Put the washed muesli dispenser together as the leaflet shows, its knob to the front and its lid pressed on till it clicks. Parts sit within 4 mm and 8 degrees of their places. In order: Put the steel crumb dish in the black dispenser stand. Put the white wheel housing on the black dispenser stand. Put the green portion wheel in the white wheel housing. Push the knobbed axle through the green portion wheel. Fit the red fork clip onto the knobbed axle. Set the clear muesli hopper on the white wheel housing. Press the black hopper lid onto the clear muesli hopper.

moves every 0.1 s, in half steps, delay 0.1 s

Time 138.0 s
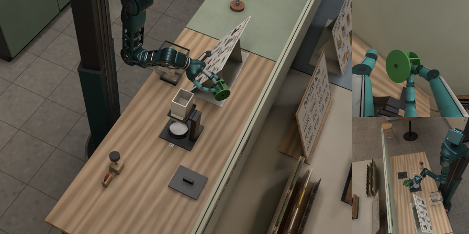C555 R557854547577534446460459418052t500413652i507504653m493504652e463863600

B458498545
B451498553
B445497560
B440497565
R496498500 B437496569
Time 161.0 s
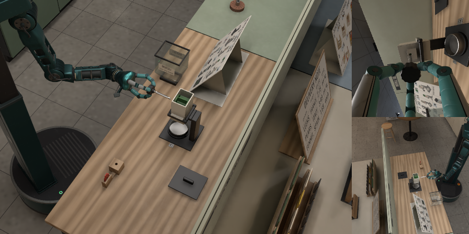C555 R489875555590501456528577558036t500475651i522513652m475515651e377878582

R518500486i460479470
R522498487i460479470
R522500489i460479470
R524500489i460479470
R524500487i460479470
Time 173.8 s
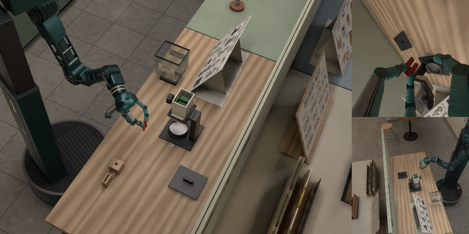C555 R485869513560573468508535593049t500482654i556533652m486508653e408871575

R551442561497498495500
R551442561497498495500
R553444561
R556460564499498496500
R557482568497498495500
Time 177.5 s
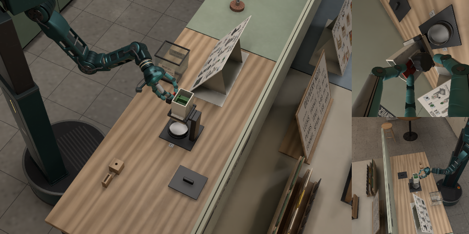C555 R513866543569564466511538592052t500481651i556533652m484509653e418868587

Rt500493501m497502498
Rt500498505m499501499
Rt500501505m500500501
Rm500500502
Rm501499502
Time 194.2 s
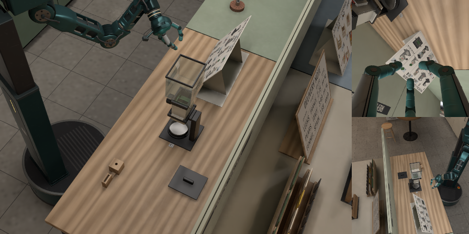C555 R512851607557582493496511599044t500470653i526515653m474515653e435853613

R443564563503482505500
R443564563503482504500
R444564565503482504500
R442564565505480505500
R441564563505480505500
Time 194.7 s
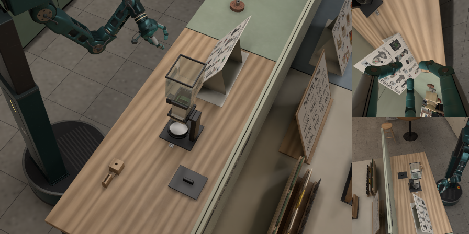C555 R498867623554584504480508598044t500470653i526515653m474515653e421863615

R445562560503482504500
R447560560503482504500
R450556555503484504500
R462544543503488504500
R475530530503492504500
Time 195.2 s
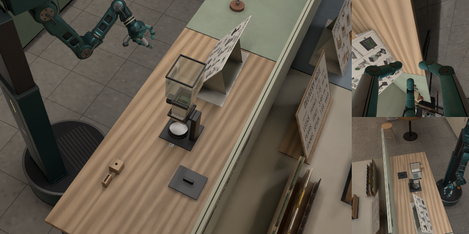C555 R482884640550585516464504593044t500470653i526515653m474515653e404872614

R489514515502496502500
hold
R500500500
hold
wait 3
R502500498
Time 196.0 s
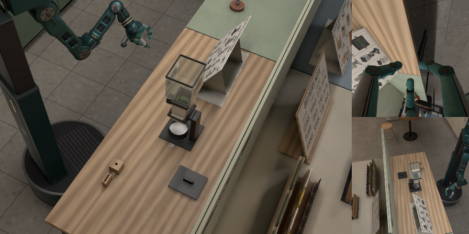C555 R481886642549586517462503593044t500470653i526515653m474515653e402873613

hold
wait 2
B500500499
B500500495
B500500489
B500500482
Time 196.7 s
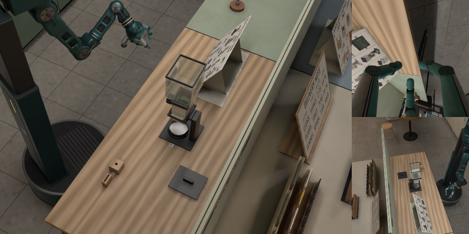C555 R481886641549586517463503593044t500470653i526515653m474515653e403873613

B500500476
B500500471
B500500466
B500500461
B500500455
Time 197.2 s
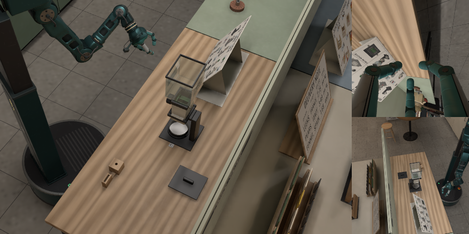C555 R487886628550586512473503596044t500470653i526515653m474515653e406873608

R501500497 B500500450
B500500446
B500500442
B500500438
B500500434
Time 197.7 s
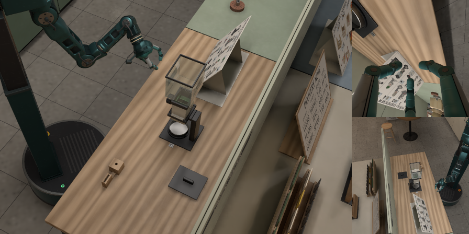C555 R494886604552586502491503600044t500470653i526515653m474515653e410873600

B500500430
B500500427
B500500424
B500500421
B500500420
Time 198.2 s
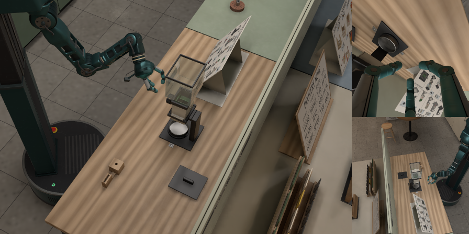C555 R495886568550586488518503598044t500470653i526515653m474515653e414873586

B500500419
B500500416
B500500415
R498500499 B500500415
B500500415
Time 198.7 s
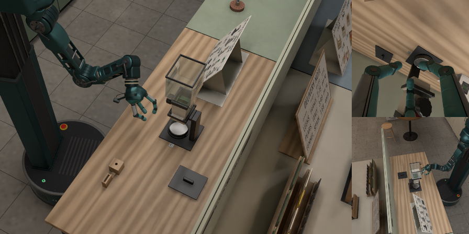C555 R485886526544586473548503588044t500470653i526515653m474515653e413873569

R500500500 B500500416
B500500417
B500500418
B500500418
B500500420
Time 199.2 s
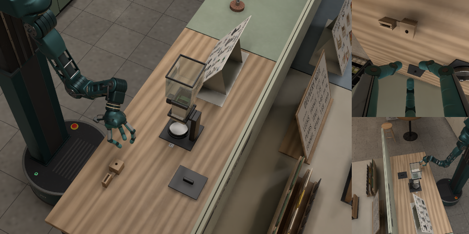C555 R461886490534586461573503568044t500470653i526515653m474515653e407873554

B500500424
B500500427
B500500429
B500500432
B500500436
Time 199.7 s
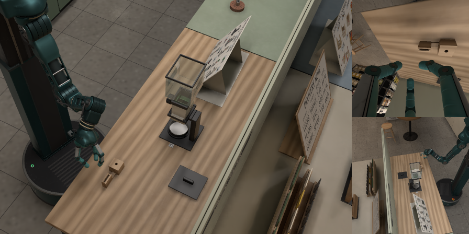C555 R431886465521586453590503544044t500470653i526515653m474515653e398873542

B500500440
B500500445
B500500450
R503500501 B500500455
B500500460
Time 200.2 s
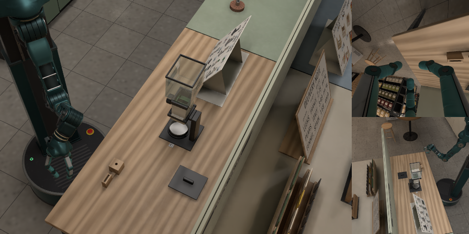C555 R404886453510586449597503523044t500470653i526515653m474515653e388873535

B500500465
B500500469
B500500475
B500500482
B500500488
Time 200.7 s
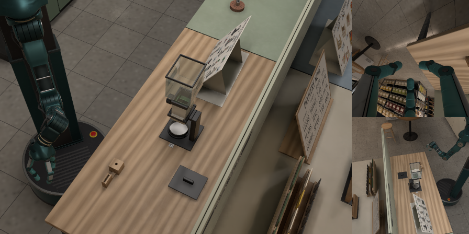C555 R387886448503586448599503510044t500470653i526515653m474515653e382873531

R503500501 B500500493
B501500500
B506500510
B514500522
B523500534
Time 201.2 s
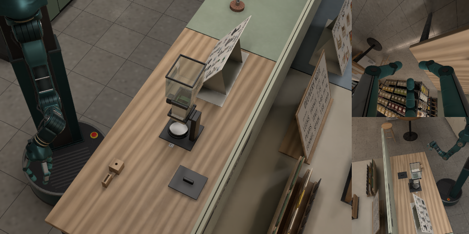C555 R386886448502585448600503509044t500470653i526515653m474515653e382873530

B530501545
R506504495 B536502555
B542502562
B546503567
B549503573
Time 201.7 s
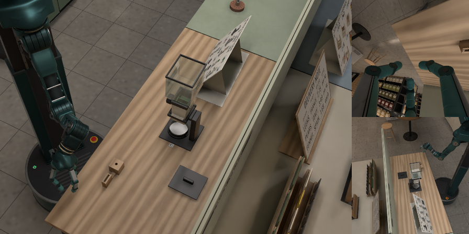C555 R418886438512586449596503527044t500470653i526515653m474515653e399873520

B551503575
R502500502 B552504577
R502500502500498500500 B551504576
B549503571
B546503566
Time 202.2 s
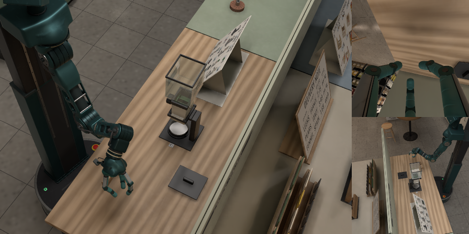C555 R475887437527586456583503556044t500470653i526515653m474515653e434873507

B541503561
B536502553
B530502542
R496498499 B522501532
B514501520
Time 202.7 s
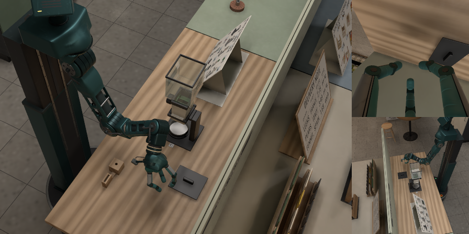C555 R512887446535586462569503572044t500470653i526515653m474515653e455873506

B507501509
R494496501500502500500
hold
hold
hold
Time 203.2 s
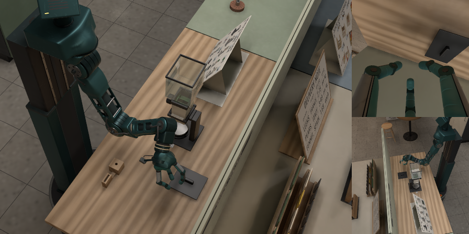C555 R516886447536586463568503573044t500470653i526515653m474515653e457873506

hold
B500500500 E505500
E523500
E551500
E584500
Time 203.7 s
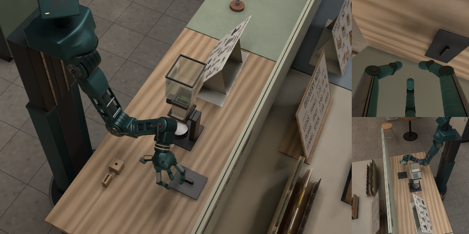C555 R516886447536586463568503573044t500470653i526515653m474515653e457873506

E614500
E635500
E645500
E643500
E629500
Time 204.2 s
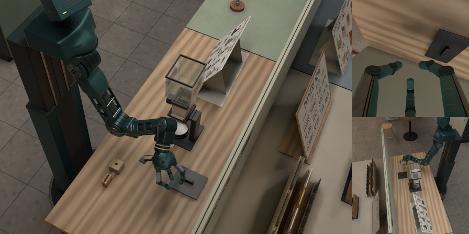C555 R516886447536586463568503573044t500470653i526515653m474515653e457873506

E605500
E572500
hold
hold
hold
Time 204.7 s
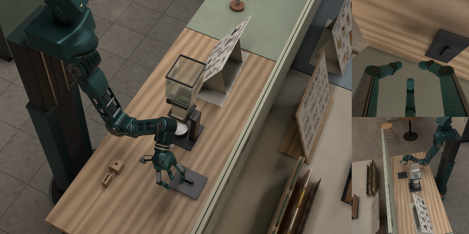C555 R516886447536586463568503573044t500470653i526515653m474515653e457873506

hold
hold
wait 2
R508510509503498504500
R517522519506494509500
R532540533509488517500
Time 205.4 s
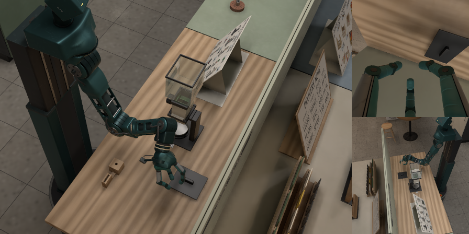C555 R517888448534587465567503574044t500470653i526515653m474515653e459872506

R542554546512484522500
R549562553514484524500
R551564554516484526500
R549562553516482526500
R544556547514484522500
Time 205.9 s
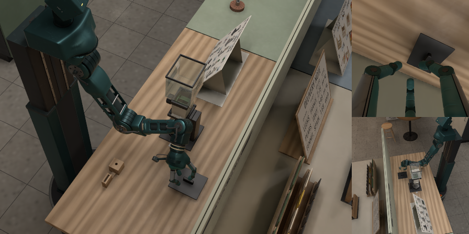C555 R529904462518596480555507583044t500470653i526515653m474515653e469867508

R535544539511488516500
R522528525508492511500
R510514513505496505500
hold
hold
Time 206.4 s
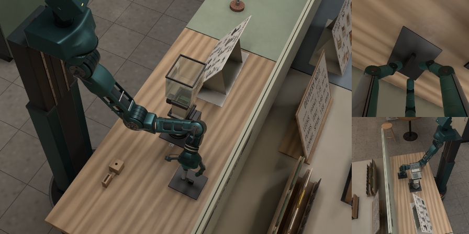C555 R535913469507599488547507588044t500470653i526515653m474515653e476864508

hold
hold
R500508500
R500518498
R498522498
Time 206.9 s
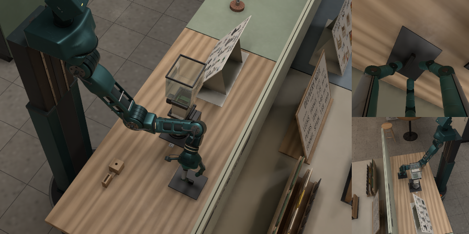C555 R535915469507599488547507588044t500470653i526515653m474515653e475864508

R500522500
R500524500500498500500
R500524500
R498522500
R500518500
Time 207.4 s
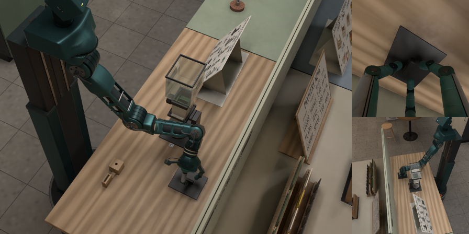C555 R535920469507599488546507589044t500470653i526515653m474515653e475864508

R500512500
hold
R500500500
hold
Rt500504500i497498500m503498500
Rt500509500i492495500m508496500
Rt500513500i489493500m511494500
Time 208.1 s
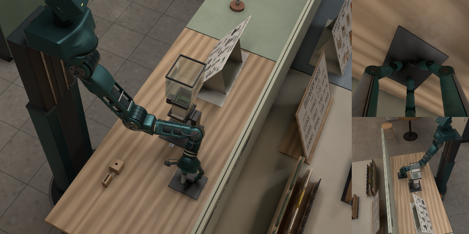C555 R535922469507599488546507589041t500472653i525514653m475515653e475864508

Rt500512500i489493500m511494500
Rt500505498i493496497m506496497
Rt500515492i480489488m519489489
Rt500526483i469482475m530482476
Rt500531480i467481471m533481472
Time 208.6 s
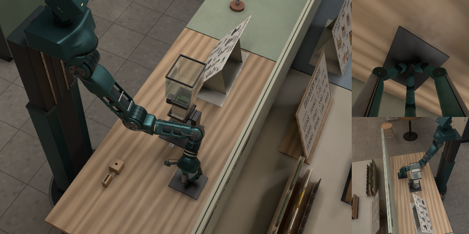C555 R535922469507599488546507589015t500482652i512507650m487507650e475864508

Rt500534477i469482473
Ri474485478m525485478
Rt500536477i472484474m527484475
R500496500
R500484500
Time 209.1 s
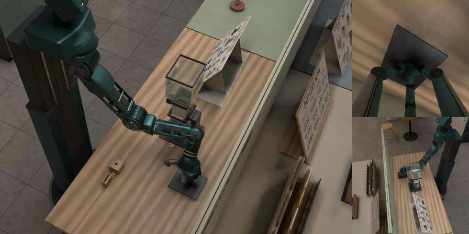C555 R535922469507599488546507589007t500479653i506504648m493504647e475864508

R500468500
R500454500
R500444500
R500432500
R500426500
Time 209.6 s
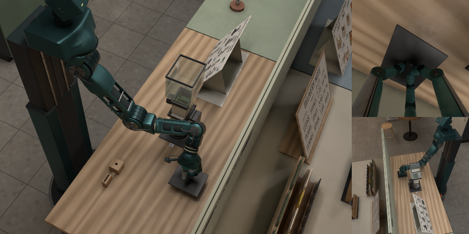C555 R535911469508599488546507589007t500479653i506504648m493504647e476864508

R500436500
R500454500500500500500
R500476500
hold
hold
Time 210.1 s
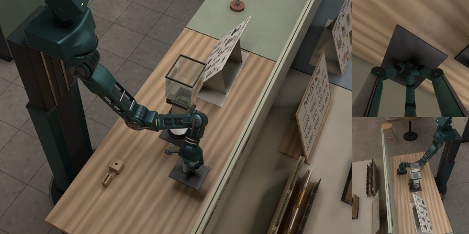C555 R535899469508599488546507589007t500479653i506504648m493504647e477862508

hold
B494500500
Ri473484474m526484475 B483500500
B471500500
B460500501
B450500501
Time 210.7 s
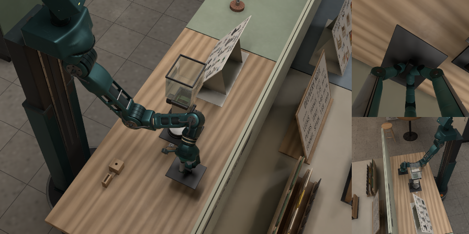C555 R527899472507599488546507588007t500479653i506504648m493504647e467862512

B443500501
B439500501
B436500501
B436500501
R498498500 B439500500
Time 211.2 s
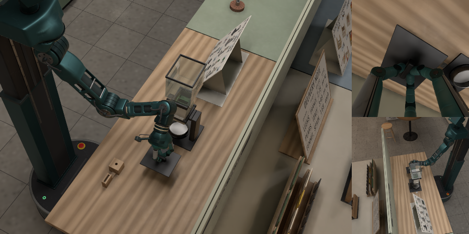C555 R501899485508599488546507589007t500479653i506504648m493504647e443862524

B444500500
B450500500
B458500500
B468500500
B480500500
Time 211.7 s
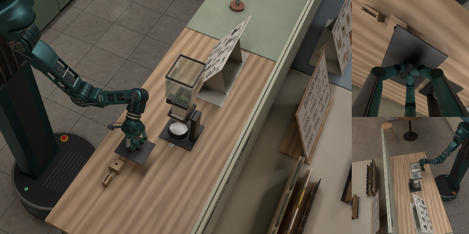C555 R473898498508599488546507589007t500479653i506504648m493504647e416862536

hold
hold
hold
hold
hold
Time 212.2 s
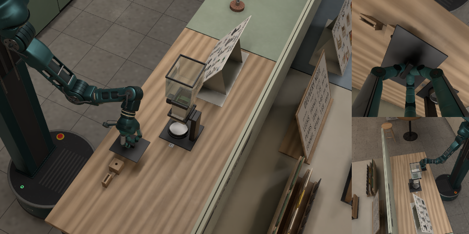C555 R470899500508599488546507589007t500479653i506504648m493504647e412862539

Ri473484475m526484475
Ri474484475m526483475
Ri474483475m526483475
Ri474483475m526483475
Ri474483475m526483475
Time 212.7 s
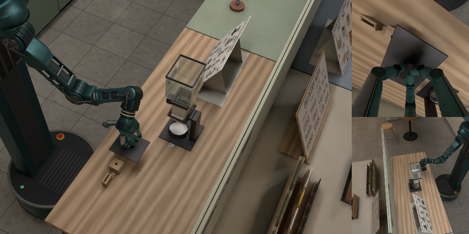C555 R469899500508599488546507589007t500479653i506504648m493504647e412862539

R500496500i474483475m526483475
R504484499500496500500i474483475m526483475
R514468498500490500500i474483475m526483475
R525444494500484498500i474483475m526483475
R533424493500478498500i474483475m526483475
